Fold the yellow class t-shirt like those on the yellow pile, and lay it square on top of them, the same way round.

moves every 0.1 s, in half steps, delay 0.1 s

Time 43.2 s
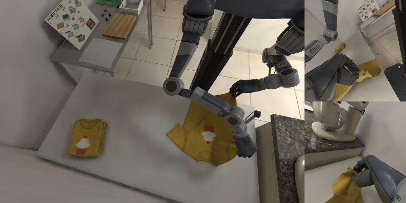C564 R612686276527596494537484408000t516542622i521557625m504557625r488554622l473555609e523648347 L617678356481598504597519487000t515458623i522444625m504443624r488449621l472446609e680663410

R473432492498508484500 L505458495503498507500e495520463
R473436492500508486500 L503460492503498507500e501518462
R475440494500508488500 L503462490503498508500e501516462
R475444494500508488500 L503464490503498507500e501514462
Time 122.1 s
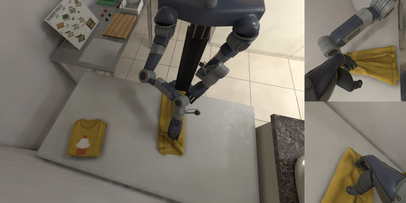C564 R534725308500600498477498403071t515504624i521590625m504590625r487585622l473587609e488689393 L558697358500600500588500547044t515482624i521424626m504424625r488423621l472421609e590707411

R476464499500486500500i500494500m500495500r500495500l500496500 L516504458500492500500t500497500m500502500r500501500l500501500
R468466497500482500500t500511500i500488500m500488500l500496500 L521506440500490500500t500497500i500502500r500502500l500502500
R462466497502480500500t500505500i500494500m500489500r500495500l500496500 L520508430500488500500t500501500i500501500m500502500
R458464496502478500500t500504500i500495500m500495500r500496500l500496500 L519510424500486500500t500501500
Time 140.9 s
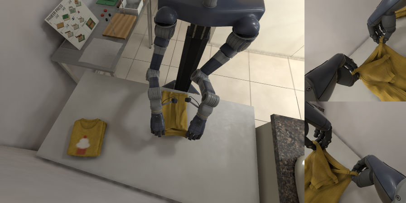C564 R509701304508597477504477403002t516541623i521558625m504558624r488554622l472555609e496701405 L549701300489597479546524586003t516459622i522441625m504440624r488445622l472442609e578699397

R506462545488498500500 L506462545488502502500
R505462549488498500500 L505462549488502502500e514514530
R507464551486496500500 L507464551488500502500e519516535
R506466555486496500500 L508466554487500504500e529520534
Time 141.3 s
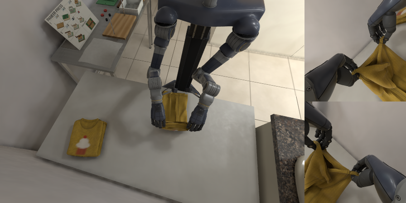C564 R510692315509594466506466406002t516541623i521558625m504558624r488554622l472555609e499706414 L550692311487594468545534582003t516459622i522441625m504440624r488445622l472442609e583704406

R506466559484498502500 L508468558485500504500e538522534
R507468562484498502500 L507470562484500502500
R507472564484496502500 L507472566483502504500
R509476566484496502500 L509476568483502504500
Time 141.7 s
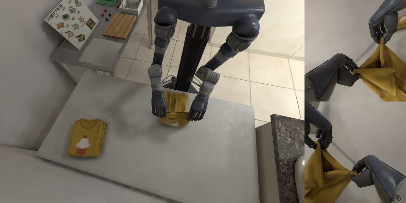C564 R511685326508589456508455411002t516541623i521558625m504558624r488554622l472555609e502709422 L551686322485590458545544578003t516459622i522441625m504440624r488445622l472442609e590708412

R509486566484496502500 L509486568484500502500
R507498566484496502500 L509498566484500502500
R507512566482496501500 L509514564483500504500
R509524566482496501500 L507526564483502504500
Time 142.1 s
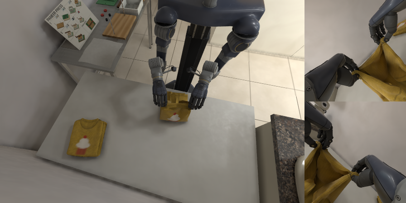C564 R512682340509583445511444418002t516541623i521558625m504558624r488554622l472555609e513713439 L553682336483583447544555571003t516459622i522441625m504440624r488445622l472442609e611712417

R507534562484498502500 L507534564485502504500
R506540559484498502500 L507538562485502504500
R504540555484496502500 L506538555485502504500
R505540553486496502500e552444586 L505540551486500502500
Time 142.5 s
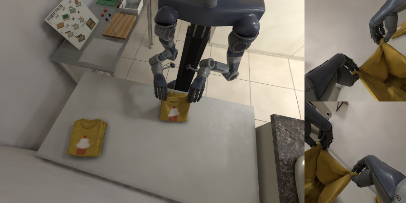C564 R514689354509575434514434427002t516541623i521558625m504558624r488554622l472555609e536706464 L554689350480575437543565563003t516459622i522441625m504440624r488445622l472442609e642709412

R505542549488498502500e527444581 L503540549488500502500
R503542547488498502500e512448572 L503540547490500503500e532482486
R504542543488498502500e510452556 L504542543490500501500
R505540539490498503500e508460542 L505542539490500501500e515490496
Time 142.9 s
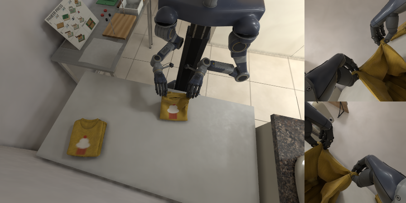C564 R515698364510567427516426434002t516542623i521559625m504558624r488554622l472555609e544694482 L555698361478568430542572556003t516459622i522441625m504440624r488445622l472442609e654703406

R503538537490498501500e504468531 L503538537490500501500e511494506
R501536535490498501500e503474525 L503536533492500501500
R502534531492498501500e508482515 L502534531494502501500
R504530529494498501500t500507498e504486513 L502530529494502501500
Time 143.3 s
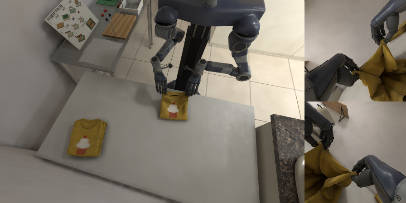C564 R516707373510561421518421441002t516542623i521559625m504558624r488554622l472555609e546685490 L556707369477561424542577549003t516459622i522441625m504441624r488445622l472442609e656701405

R503526525494500501500e498486514 L502528527494500501500
R501522520496500501500m500498500e499490508 L501524520
R500514512i499493498r500499500 L500514512498500500500
Rm500497499
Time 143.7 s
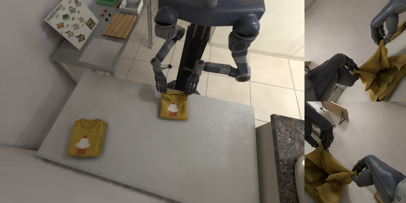C564 R516712378510558419518419444001t516542623i521559625m504558625r488554622l472555609e546683492 L556712374476558422541579546003t516459622i522441625m504441624r488445622l472442609e656702404

R502500500i499492498l500499500
Rt500508497
Rm501497499r500499500
hold
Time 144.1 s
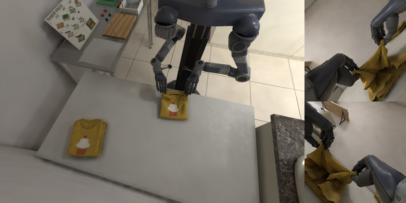C564 R516713378510558419519419444001t516542623i521559626m504557625r488553622l472555609e546683492 L556713375476558422541579546003t516459622i522441625m504441624r488445622l472442609e656702404

R498500500
R498502500 L498500500
hold
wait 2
R505508509498498500500 L507508507498500500500
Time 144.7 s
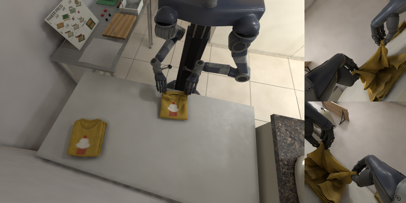C564 R516713378510558419519419444001t516542623i521559626m504557625r488552622l472555609e546683492 L556713374476558422541579546003t516459622i522441625m504441624r488445622l472442609e655702404

R510518516496498501500e499494506 L510518516496500501500
R507524521494500501500e499494506 L507524521496500501500
R505524523 L505526523496500501500
R501526520496500499500 L503526521496500499500
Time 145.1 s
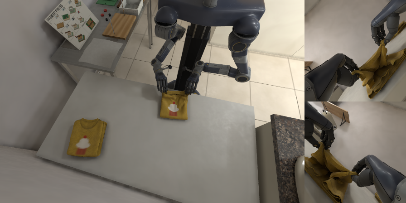C564 R518717382510555417519417447001t516542623i521559626m504557625r488552622l472555609e547682492 L558717378476556421541580544003t516459622i522441625m504441624r488445622l472442609e655702404

R500526516496498501500e492504501 L502524516496500499500e495504509
R501524510e487504504 L500522512e500502516
R501520508500500500500e494502499 L499518508e500502514
L499512504
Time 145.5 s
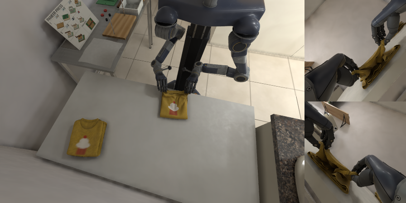C564 R518722385511554416520416449001t516542623i521559626m504557625r488552622l472555609e545682493 L558722381476554419541581542003t516459622i522441625m504441624r488445622l472442609e654703406

R500502500
R500500500
hold
hold
R501502504 L501502504
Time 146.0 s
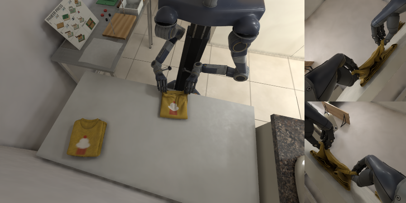C564 R518723385511554416520416449001t516542623i521559626m504557625r488552622l472555609e546682492 L558723381476554419541581542003t516459622i522441625m504441624r488445622l472442609e654703406

R501506508m500497499 L501504508
R501506508t500504498i500494498m500499499r500502500l500502500 L501506508t500498500i499504499r500499500l500499500
R499504506t500496500i500499499m500502500r500506500l500506500 L501504506t499506501i499499500m500498500r500494500l500495500
R499502504t499490502i500504500m500506501r500508499l499509500 L499502504t499510502i500496501m500496501r500492500l500493500
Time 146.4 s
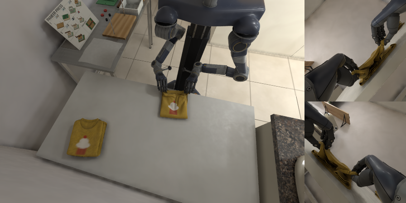C564 R518724386511554416520416449001t516541623i521559626m504557625r488553622l472555609e546682492 L558724382476554419541581542003t516459622i521441625m504441624r488445622l472442609e654703406

Rt499489502i500505500m500507501r500509500l501507500 Lt499510502i500495501l500493500
Rt500491501i500505500l501506500
Rt500497500i500502500m500502500 Lt500502501
hold
